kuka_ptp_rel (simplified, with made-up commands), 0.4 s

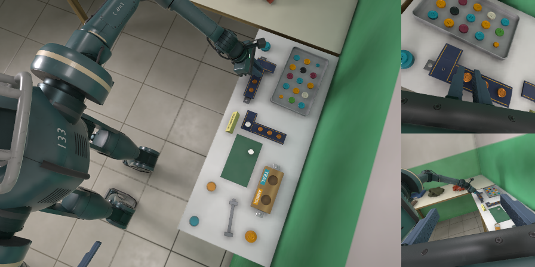R joints 21 24 14 133 -72 85 -22, 337 -130 1173, 13 99 -8, 99 -13 -3, 110. L joints 27 87 -56 91 -120 24 37, 470 566 856, 64 13 -76, 20 -98 0, 15. Torso joints 407. Base. Camera 448 52 1847, -8 21 -97, 92 38 0

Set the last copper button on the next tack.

R: PTP_REL {A1 0.03, A2 -0.01, A3 -0.05, A4 -0.02, A5 -0.04, A6 -0.01, A7 0.00}
L: PTP_REL {A1 -0.31, A2 -0.85, A3 -0.16, A4 -0.72, A5 -0.96, A6 -0.41, A7 0.51}
L: GRIP(0.0)
